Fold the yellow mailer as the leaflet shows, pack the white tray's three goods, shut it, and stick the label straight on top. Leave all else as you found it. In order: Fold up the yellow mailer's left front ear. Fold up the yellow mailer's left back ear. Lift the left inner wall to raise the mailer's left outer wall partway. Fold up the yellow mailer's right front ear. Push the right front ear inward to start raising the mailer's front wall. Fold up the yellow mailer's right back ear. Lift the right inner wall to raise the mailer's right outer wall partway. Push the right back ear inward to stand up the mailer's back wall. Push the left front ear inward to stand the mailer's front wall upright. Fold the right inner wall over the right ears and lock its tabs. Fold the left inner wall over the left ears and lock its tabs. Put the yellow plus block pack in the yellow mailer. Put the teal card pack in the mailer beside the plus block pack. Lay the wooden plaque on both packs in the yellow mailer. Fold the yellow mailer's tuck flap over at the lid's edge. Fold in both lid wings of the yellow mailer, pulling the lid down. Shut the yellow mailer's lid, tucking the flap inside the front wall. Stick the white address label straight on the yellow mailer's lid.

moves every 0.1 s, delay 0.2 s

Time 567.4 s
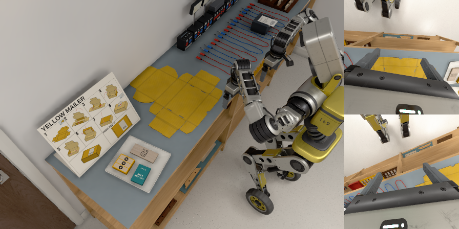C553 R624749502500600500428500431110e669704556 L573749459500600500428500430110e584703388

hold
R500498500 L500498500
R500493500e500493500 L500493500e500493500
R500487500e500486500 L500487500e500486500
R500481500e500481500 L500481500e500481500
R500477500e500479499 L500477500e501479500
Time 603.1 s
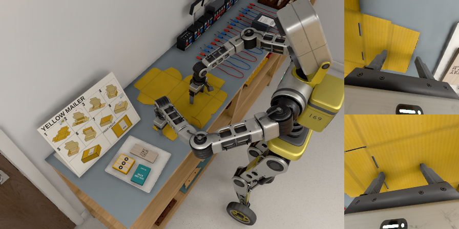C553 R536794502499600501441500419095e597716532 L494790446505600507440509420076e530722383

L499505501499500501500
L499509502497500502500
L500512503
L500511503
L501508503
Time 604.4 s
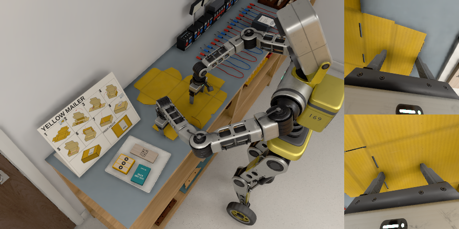C553 R536794502499600501441500419095e597716533 L495791448506599508441510420078e530724384

L510477515515501489500
L513479519513501489500e500497498
L515482522511501491500
L511490517508500493500
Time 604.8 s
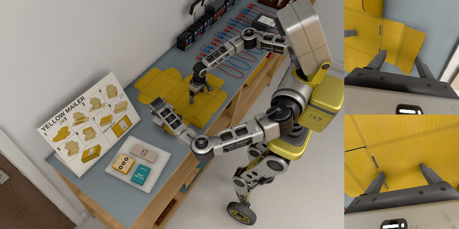C553 R536794502499600501441500419095e597716533 L497781450519594527444533424078e531723380

L504499507506500496500
L492504491
L483509479502501498500
L480521476
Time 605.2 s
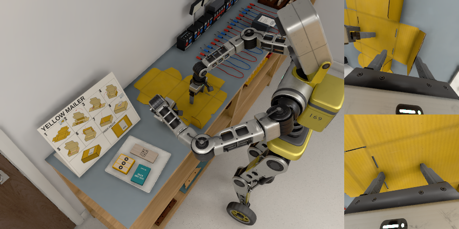C553 R536794502499600501441500419095e597716532 L500774455526589536447545428076e530721379

L486532482
L500530501
L513519520
L520507529498500501500
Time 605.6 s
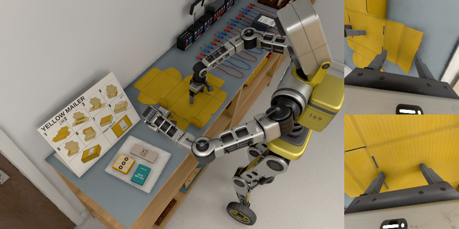C553 R536794502499600501441500419095e597716532 L494783446528588538447547429076e531725378

L521496531497500502500
L518485527497500502500e496492506
L513476520498500502500e495488504
L510475516e496489503
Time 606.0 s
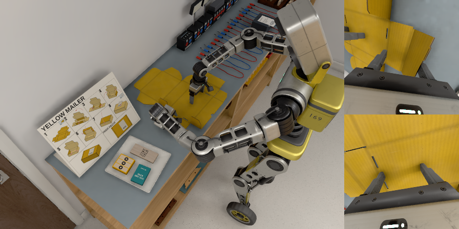C553 R536794502499600501441500419095e597716532 L501786456527590535446544428076e531727382

L511477517500500499491
L513481520
L515486522501500499490
L515492523
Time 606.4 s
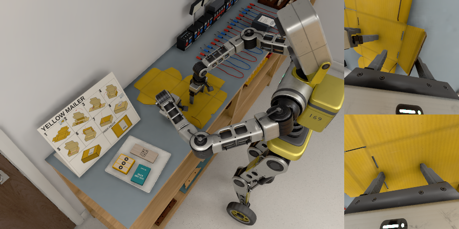C553 R536794502499600501441500419095e597716533 L506776463524591533446541427068e529722383

L515497522501500499493
L513501520
L511503517
L508504513
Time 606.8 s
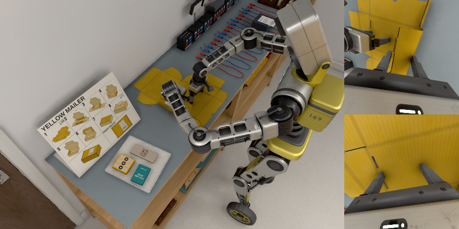C553 R536794502499600501441500419095e597716532 L513771472525591534446542427052e528721388

L505505509
hold
hold
hold
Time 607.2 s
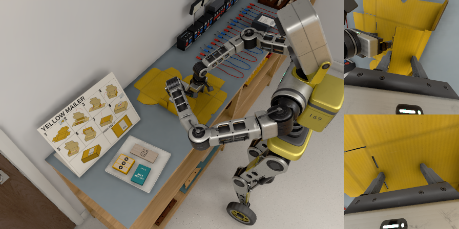C553 R536794502499600501441500419095e597716532 L517771478525591534446542427052e528722392

L494497495500501500504
L490491488
L485485482500500500500
L482480479
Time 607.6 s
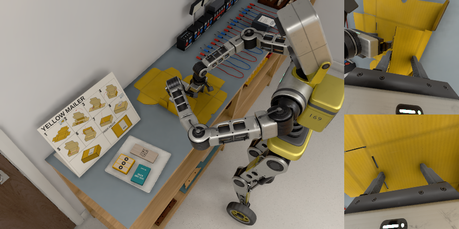C553 R536794502499600501441500419095e597716532 L517771477525591534446542427056e528722392

L482475479498500502500
L484473481495500503500e498481493
L487477486495500503500
R505515497 L491484491496499502514
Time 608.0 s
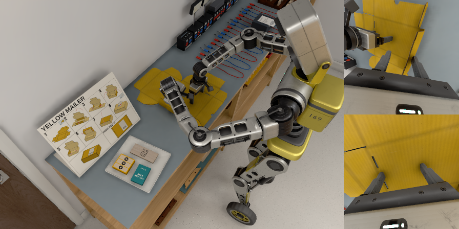C553 R536794502499600501441500419095e597716532 L511762469524591533445540427056e528718386

R503505497 L498493498496494500500
R504492499499501499460 L503499504497489497500
R510476503499501500460e506482514 L507502507497486496500
R517464509500501500460 L508502507496484496500
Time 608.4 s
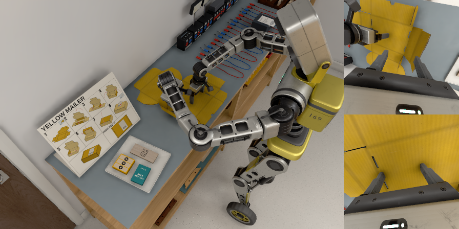C553 R536794502500600501441501419095e597716533 L507754464520594528447534422070e527713385

R531473513500501500460 L508502508496483496500
R542487516500500499460 L508503509497483496500
R548495517501500499483 L508504509496483496500
R549497517e533490529 L508505508496483495500
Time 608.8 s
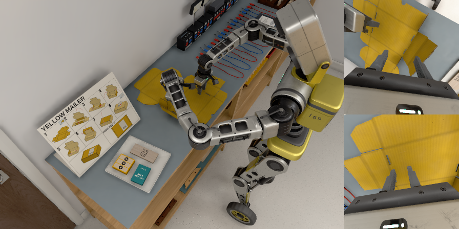C553 R544783505500600501440500420017e603707542 L510755467519594527469532411070e527713387

R548497517501500499500e534489526 L508506508497483495500e500500502
R547498516 L508507508497483496500
R540506513501500498500 L507508508496483496500
R530515510 L507509508496483496500
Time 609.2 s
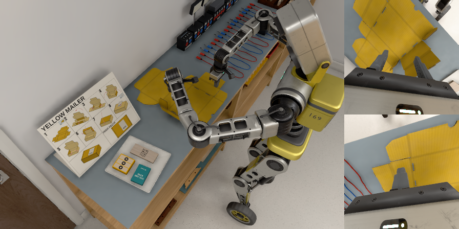C553 R565781513500600502440502420000e618703555 L514757471519594527495528404070e527713389

R517521506 L507512508496483496500
R506521502 L507512509496483496500
R500513500 L507513509497483495500
R499505500 L506515508497483495500
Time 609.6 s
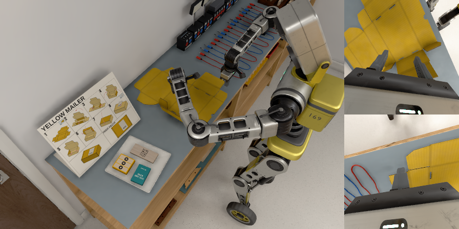C553 R579786517502600503440503420000e628705561 L517761475518595526522522405070e527715391

L507516508496484496500
R500500500 L507516509496484496500
L506517509496483496500
L506517509496483496500e501505507
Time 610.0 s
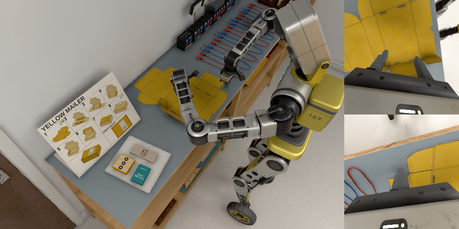C553 R579789517502600503440504420000e627707560 L520767479518595525546514413070e527717395

L507518509497483496500e501505507
L507520508497483496500e501506508
L505526507497485496500e503511508
L504531506497488497500
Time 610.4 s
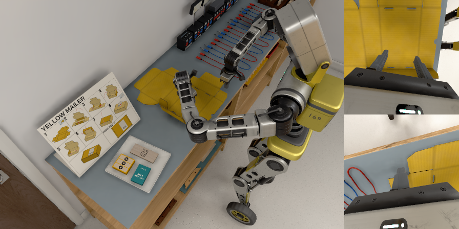C553 R579789517502600503440504420000e627707560 L523774483517595524568506427070e527720399

L503533504
L501531501500498500500
L500525499
L500518500
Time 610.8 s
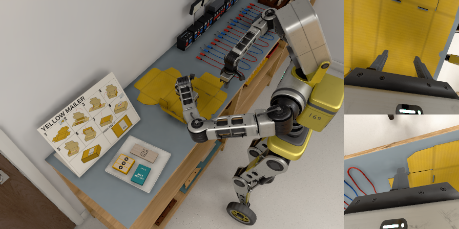C553 R579789517502600503440504420000e627707560 L525785485518596523580500440070e529726402

L500514501
L500519500
L500520500
hold
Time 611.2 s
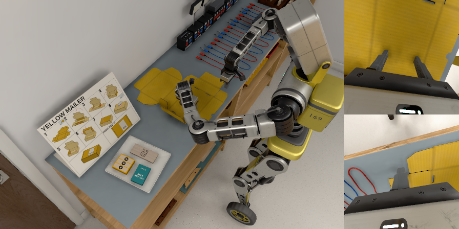C553 R579789517502600503441504420000e627706560 L525793485517596524580500440070e530729403

hold
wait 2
R497501502
R496501503
hold
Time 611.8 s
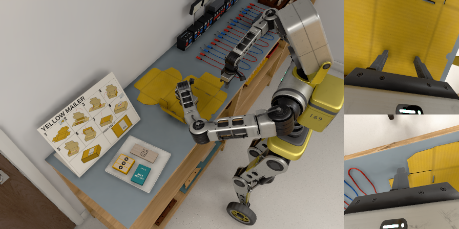C553 R579789517502600503440504420000e627707560 L525793485518596524580500440070e530729403

hold
R498508500
R498514499
R498516499
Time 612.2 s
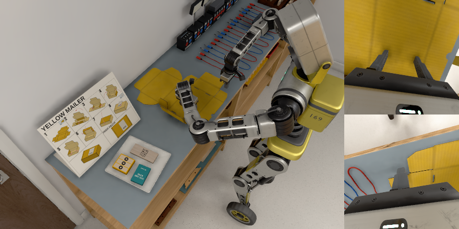C553 R579789517502600503440504420000e627707560 L525793485518596524580500440070e530729403

R497513499
R496508497
R494504496
R493503495
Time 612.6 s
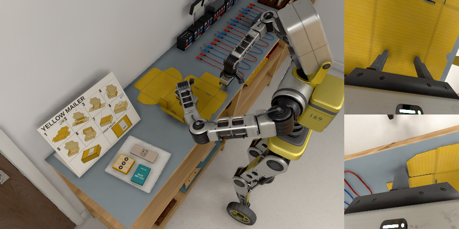C553 R578794516502600503440504420000e625710559 L525793485518596524580500440070e530729403

R493503495e495498498
R494499496499501500500
R495494497
R495491497496500503500
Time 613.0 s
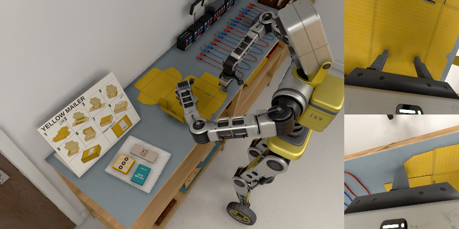C553 R577795515502600504441504420000e623710558 L525793485517596524580500440070e530729403

R494490496492499506500
R493488495490500507500
R492487494489500508500
R490486491490500508500
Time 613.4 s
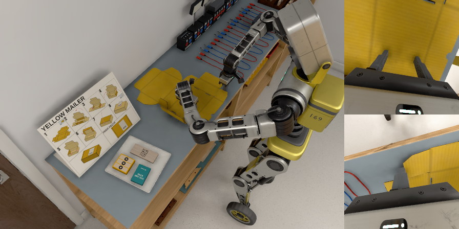C553 R577792514499600499440499420000e626709560 L525793485517596524580500440070e530729403

R488486488492500506500
R485487483495499503500
R482491480
R481496480e480497492
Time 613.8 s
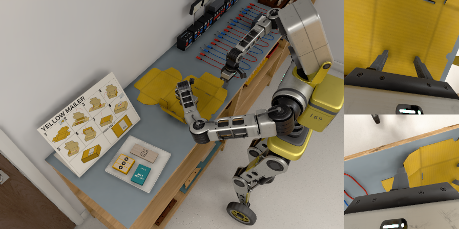C553 R575785512490599487441483421000e633708563 L525793485517596523580500440070e530729403

R483497481e479498490
R483500481497501501500e483502491
R483503481495500503500e487506492
R484508482495500504500e491510494
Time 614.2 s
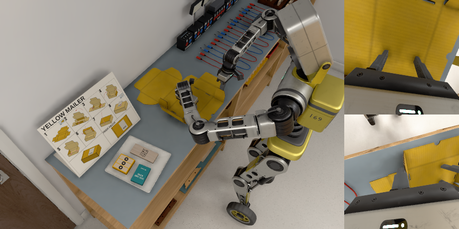C553 R568782503489598485441481421000e624707559 L525793485518596524580500440070e530729403

R485512483494500504500e492511494
R486514485494500504500
R488514488495500503500
R490514490496500502500
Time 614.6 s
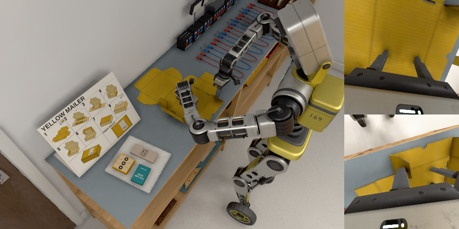C553 R562784494483596478442473423000e619710556 L525793485518596524580500440070e530729403

R491514493498500502500
R494513496499500501500
R496511498
R498507500
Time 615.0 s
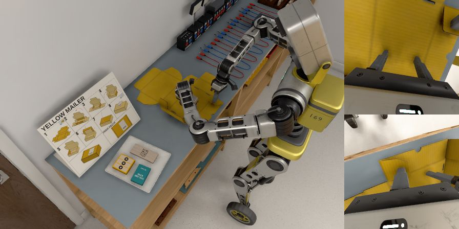C553 R558790490480594473444466425000e617716553 L525793485518596524580500440070e530729403

R500503500
R507497498500500499500
R516491494501500498500
R522488494506500495500
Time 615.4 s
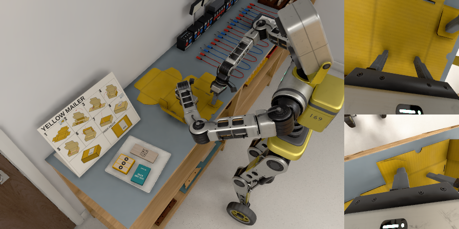C553 R558792489479594473444466425000e617717553 L525793485518596524580500440070e530729403

R525489494510500491500
R524494499513500490500e484482491
R521499506512500490500
R512500506507500493500
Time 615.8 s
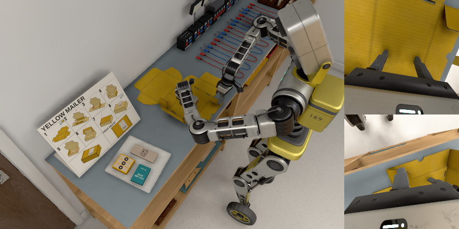C553 R567787486485597481442476422000e615713553 L525793485518596524580500440070e530729403

R502501503
hold
hold
R498501501500500500500
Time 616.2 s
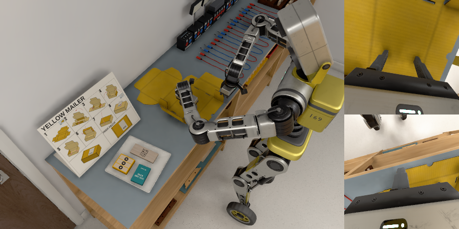C553 R574786487494600493440491420000e612709550 L525793485518596524580500440070e530729403

hold
hold
hold
R504503509504500496500
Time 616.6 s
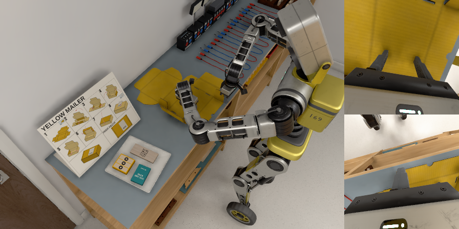C553 R574786487494600493440491420000e611709550 L525793485518596524580500440070e530729403

R508505517507500494500
R502504516505500496500
R495502510
R492498506
